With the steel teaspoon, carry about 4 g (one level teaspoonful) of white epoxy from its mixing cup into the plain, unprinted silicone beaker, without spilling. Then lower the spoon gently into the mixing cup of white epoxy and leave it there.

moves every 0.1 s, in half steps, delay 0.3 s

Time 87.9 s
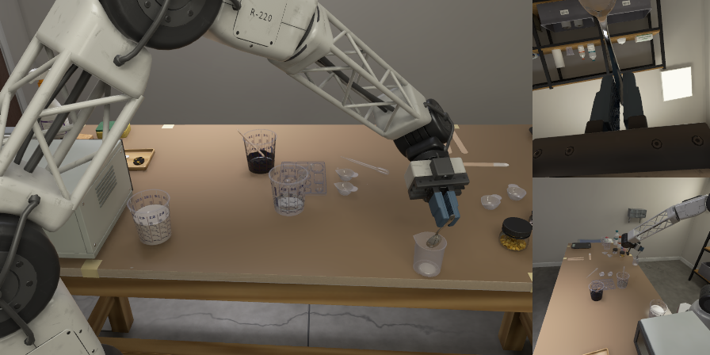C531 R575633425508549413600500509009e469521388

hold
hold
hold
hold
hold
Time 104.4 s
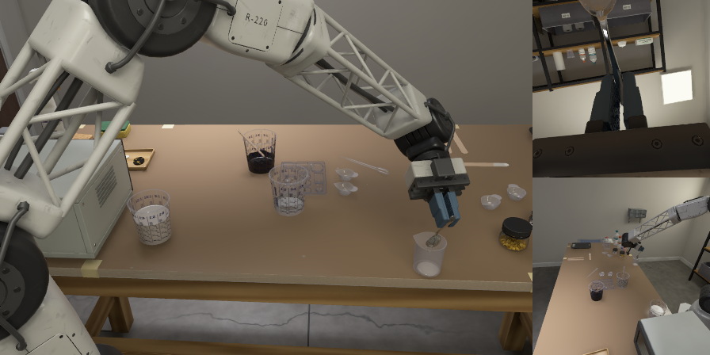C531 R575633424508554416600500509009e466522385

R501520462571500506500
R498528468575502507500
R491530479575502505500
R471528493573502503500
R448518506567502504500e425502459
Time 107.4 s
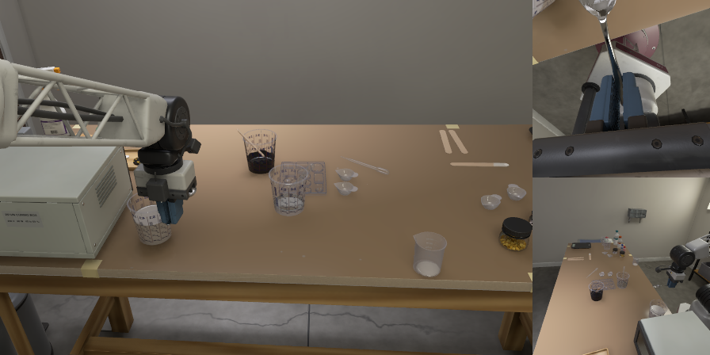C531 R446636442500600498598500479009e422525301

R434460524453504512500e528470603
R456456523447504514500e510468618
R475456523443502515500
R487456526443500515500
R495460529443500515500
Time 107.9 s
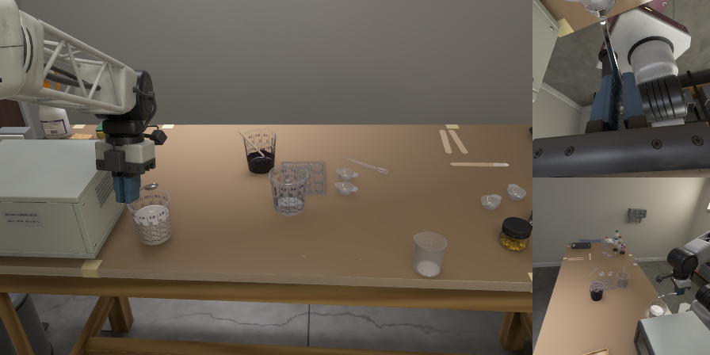C531 R427627448490593465597500475009e432517322

R502464532443500513500
R506474534447500512500
R508508531463500508500
R507544529480500504500
R507562525492498501500
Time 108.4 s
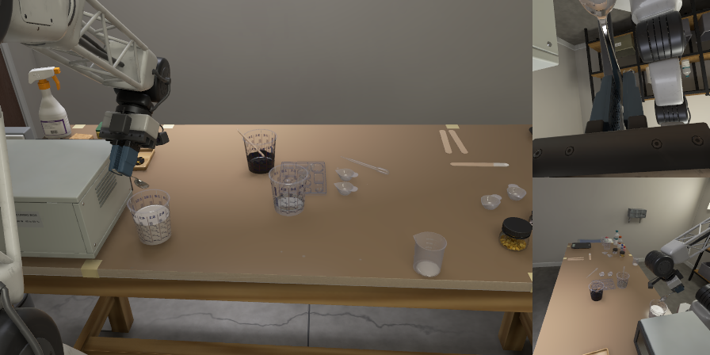C531 R426617455480564426597501474009e432512354

R507566523496498500500
R506562517496500500500
R506560513
R503556510498500500500e503518540
R503550508e502526530
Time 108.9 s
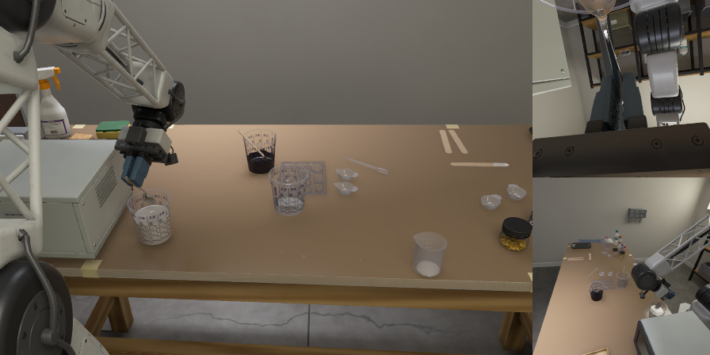C531 R427632462478556420597500474009e433514374

R501540506e501522522
R500530504
R500522502
R500514500
R500506500
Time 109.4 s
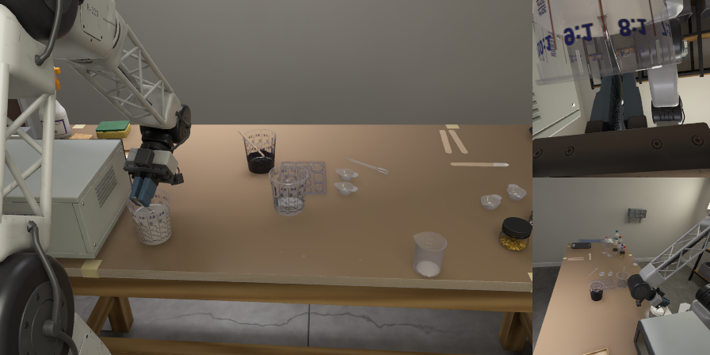C531 R428644464478555419597500474009e433518382

hold
hold
R500500500500500500511
hold
hold
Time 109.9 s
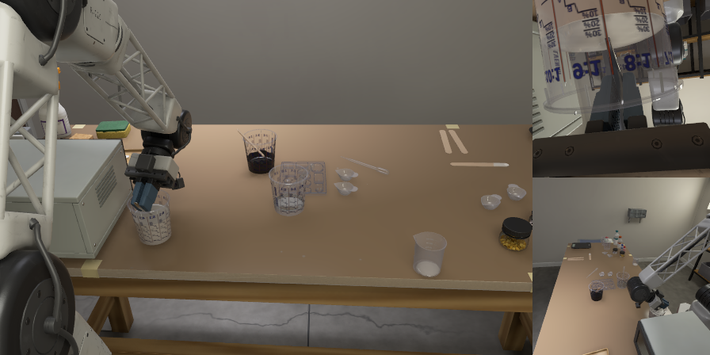C531 R428646464478555419597500474009e433519383

hold
hold
hold
R500498500
R502490504
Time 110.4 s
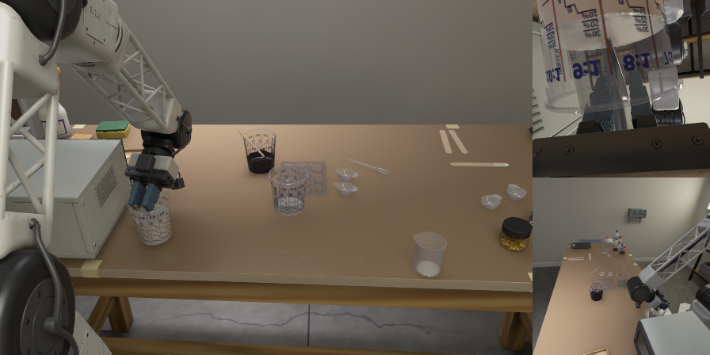C531 R428646464478555419597500474020e433519383

R503478510
R504460516504500498500
R504444520510500497500
R507430521520500496500
R506422519525500493500
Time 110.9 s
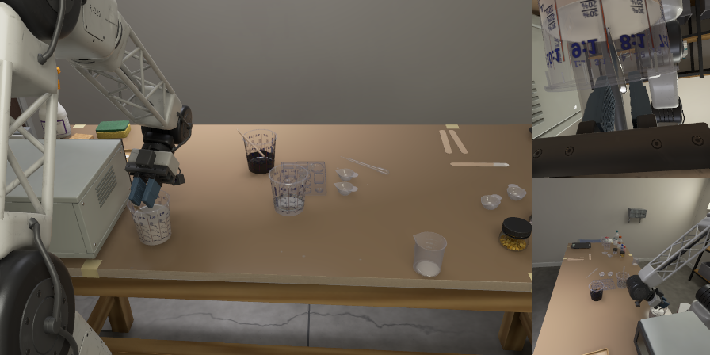C531 R429641465479556420597500474020e433518382

R504424516529500491500
R503430512531500490500
R503438508533500492500
R501440506533500492500
R501446506531500492500
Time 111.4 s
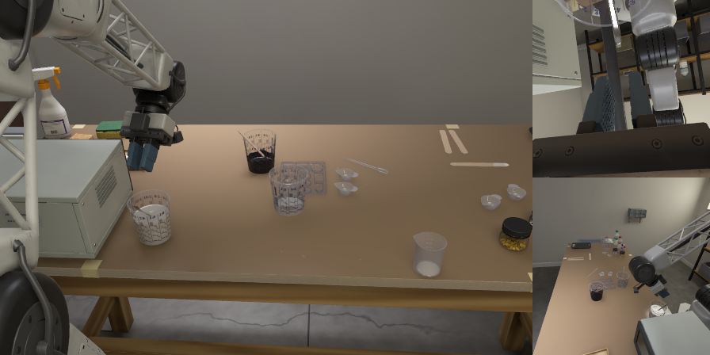C531 R430622470483574435597500474020e432513364

R500452504529500493500
R500460502523500493500
R500468502519500494500
R500482502514500496500
R500488500508500497500
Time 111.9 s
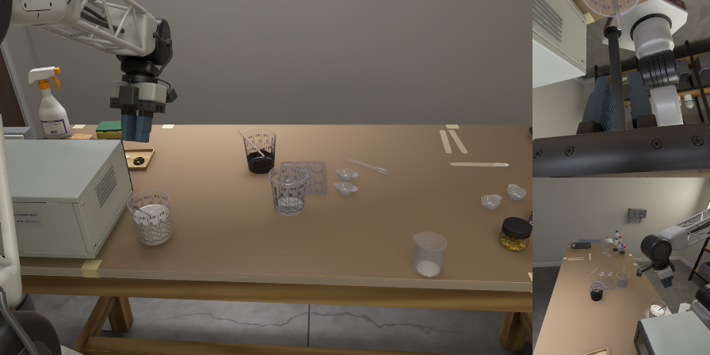C531 R430608471488590457597500474020e432512345

hold
R500498500502500500500
hold
hold
hold
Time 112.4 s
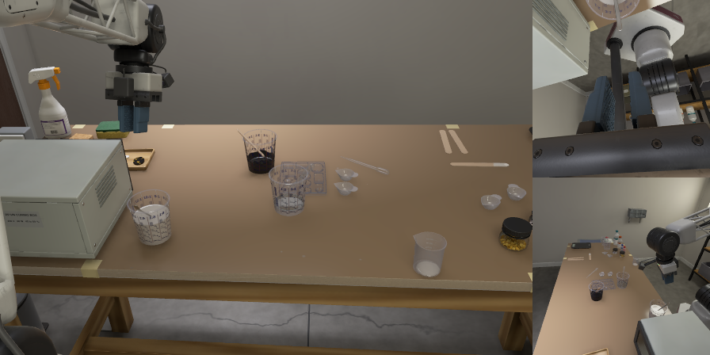C531 R430605471490593464597500474020e432513340

hold
hold
hold
hold
hold
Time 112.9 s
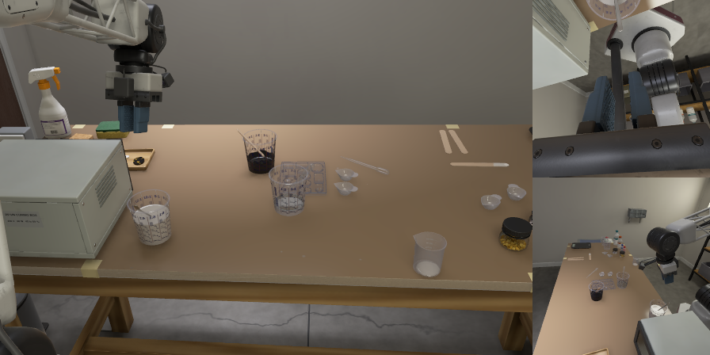C531 R430605471490593464597500474020e431513340

hold
hold
hold
hold
hold
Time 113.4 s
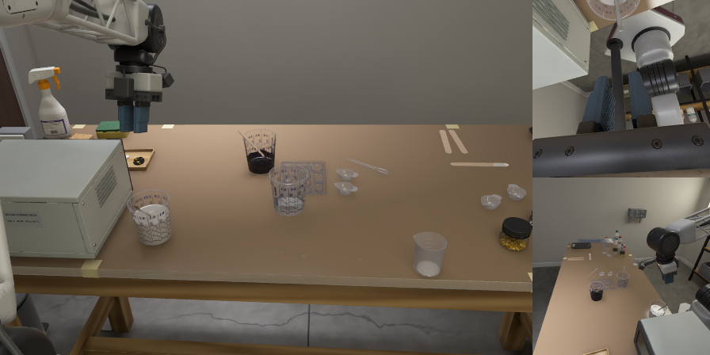C531 R430605471490593464597500474020e431513340

hold
hold
hold
hold
hold
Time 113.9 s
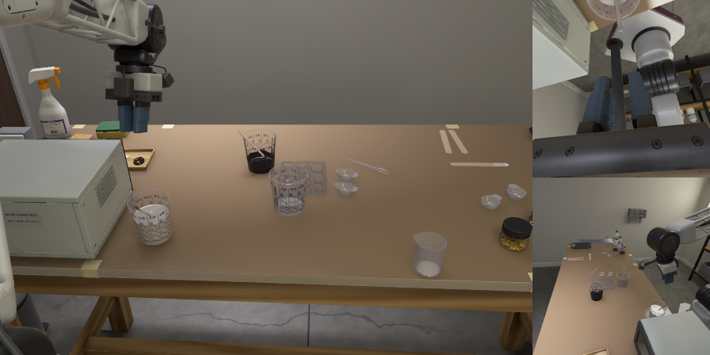C531 R430605471490593464597500474020e431513340

done
